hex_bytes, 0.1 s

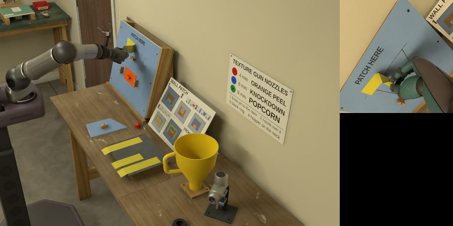R -257 966 2203, 4 22 97, 91 40 -13, 0, tips 16 40 124, 24 50 125, 6 53 124, -10 43 56, -22 42 51. Base. Camera 1334, 0 53 85, 100 -1 0

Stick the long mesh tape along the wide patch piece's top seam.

800800800800800800FFF800800800800800800800800800800800800800800800800800800
